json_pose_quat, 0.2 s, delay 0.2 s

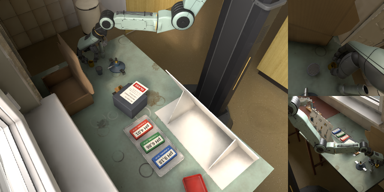R 625 -293 43, 0 0 -100, 88 -47 0, 30, tips 19 31 148, 31 80 150, 8 80 150, -14 52 68. Camera 782 594 855, -29 -52 -80, -87 49 0
{"arm": {"position": [0.625, -0.293, 0.043], "rotation": [0.001, 0.857, 0.515, 0.001], "gripper": 0.030, "thumb": [0.019, 0.031, 0.148], "index": [0.031, 0.080, 0.150], "middle": [0.008, 0.080, 0.150], "ring": [-0.014, 0.052, 0.068]}}

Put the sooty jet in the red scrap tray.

{"arm": {"position": [0.589, -0.267, 0.092], "rotation": [-0.001, 0.856, 0.517, 0.000], "gripper": 0.035, "thumb": [0.019, 0.029, 0.149], "index": [0.031, 0.083, 0.150], "middle": [0.008, 0.083, 0.150], "ring": [-0.014, 0.049, 0.078]}}
